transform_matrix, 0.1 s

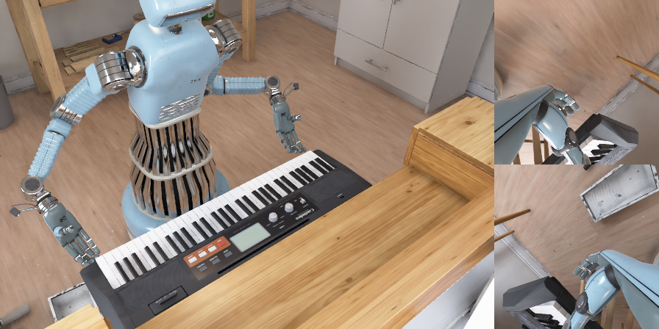R 303 -466 500, 92 27 28, 27 8 -96, 108, tips 16 23 126, 25 155 127, 7 155 127, -11 156 122, -28 156 103. L 290 422 518, 94 -19 29, -28 6 96, 108, tips 16 -23 126, 25 -155 127, 7 -155 127, -11 -156 122, -28 -156 103. Camera 1298 -571 1559, -61 45 -65, 59 80 -1
right matrix: 0.280 0.273 0.920 0.303 -0.960 0.079 0.269 -0.466 0.001 -0.959 0.285 0.500; gripper: 0.108; thumb: 0.016 0.023 0.126; index: 0.025 0.155 0.127; middle: 0.007 0.155 0.127; ring: -0.011 0.156 0.122; little: -0.028 0.156 0.103
left matrix: 0.204 -0.284 0.937 0.290 0.979 0.061 -0.194 0.422 -0.002 0.957 0.291 0.518; gripper: 0.108; thumb: 0.016 -0.023 0.126; index: 0.025 -0.155 0.127; middle: 0.007 -0.155 0.127; ring: -0.011 -0.156 0.122; little: -0.028 -0.156 0.103

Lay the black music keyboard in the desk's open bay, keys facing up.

right matrix: 0.278 0.268 0.922 0.320 -0.960 0.076 0.268 -0.466 0.002 -0.960 0.278 0.489
left matrix: 0.202 -0.272 0.941 0.311 0.979 0.060 -0.193 0.415 -0.004 0.960 0.279 0.494
